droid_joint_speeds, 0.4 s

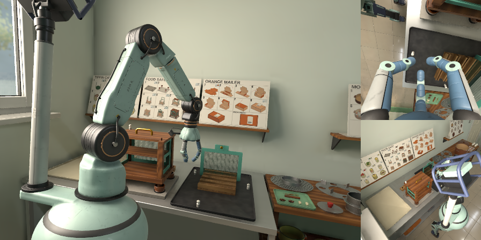R joints 31 13 120 4 42 -14, 343 -206 218, 0 0 -100, 94 -34 0, 28, tips 0 -22 147, 19 11 147, -19 11 146. Torso joints 307. Base. Camera -622 -408 533, 96 25 -14, 26 -96 5

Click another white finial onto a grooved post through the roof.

[0.31, 0.50, 0.04, 0.12, -0.50, -0.10, 0.80, 0.000, 0.000, 0.000, 0.000, 0.000, 0.000, 0.000, 0.000, 0.000, 0.000, 0.000, 0.000, 0.000]
